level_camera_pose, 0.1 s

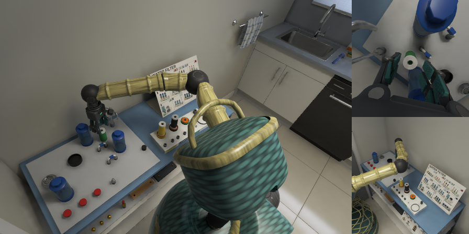R -310 854 674, 0 100 0, -35 0 -94, 56. Camera 986, 8 73 67, 99 -11 0
R423714419500600500465500406056

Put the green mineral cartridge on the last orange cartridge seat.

R423717419
